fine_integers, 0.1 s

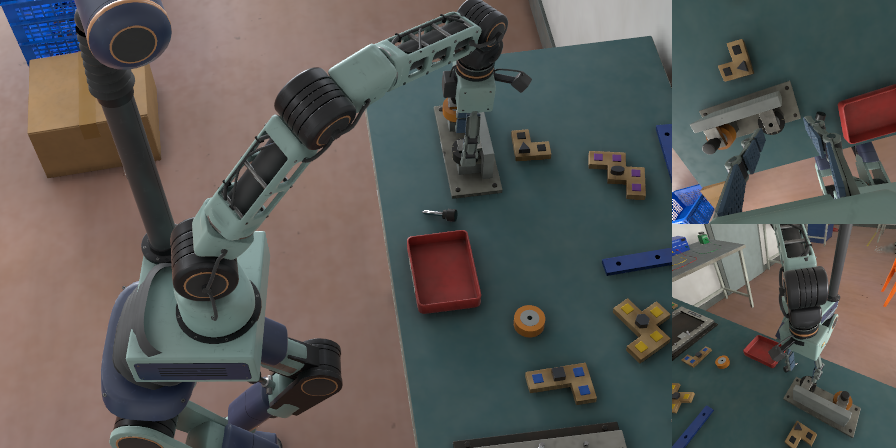R 466 294 940, -6 0 -100, 9 -100 0, 69. Base. Camera 393 -1028 2455, -8 60 -80, 100 4 -7
46577,29417,94001,31364,1345,-976,6898,0,0,0

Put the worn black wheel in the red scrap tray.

46821,31420,93777,31371,1976,-188,6899,2,-1,0
